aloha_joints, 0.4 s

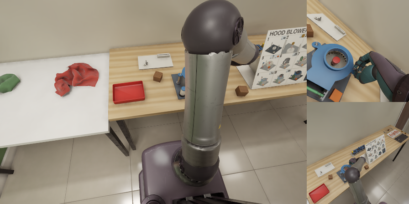R joints -4 30 -52 108 78 50 -97, 501 -219 103, 6 0 -100, 100 7 6, 5, tips 14 37 123, 24 57 125, 5 56 124, -10 43 56, -22 42 51. Torso joints 656. Base. Camera 9 144 646, 51 -7 -86, -13 -99 0
[-0.069, 0.517, -0.914, 1.877, 1.369, 0.867, -1.687, 0.05, 0.014, 0.037, 0.123, 0.024, 0.057, 0.125, 0.005, 0.056, 0.124, -0.010, 0.043, 0.056, -0.022, 0.042, 0.051, 0.656, 0.000, 0.000, 0.000]

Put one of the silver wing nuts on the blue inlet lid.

[-0.605, 0.670, -1.301, 1.989, 1.199, 0.438, -0.645, 0.00, 0.018, 0.049, 0.119, 0.022, 0.050, 0.122, 0.006, 0.051, 0.122, -0.011, 0.042, 0.056, -0.021, 0.042, 0.051, 0.656, 0.000, 0.000, 0.000]
